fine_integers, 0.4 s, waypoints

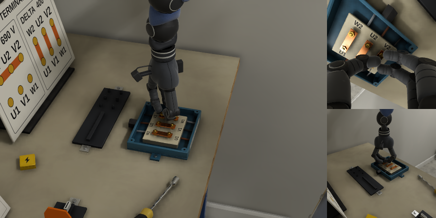R 697 -213 836, -2 -4 -100, 86 -51 0, 0, tips 0 -13 159, 15 12 160, -15 2 156. Base. Camera -25 680 1718, 50 -62 -60, -77 -64 2
69725,-21260,83552,27052,15491,-651,0,0,-1260,15896,1517,1222,16028,-1517,218,15562,0,0,0

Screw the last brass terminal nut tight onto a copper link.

69538,-20977,83517,29942,9101,-763,22,0,289,14915,1517,-466,15138,-1517,-259,15343,-9,20,4
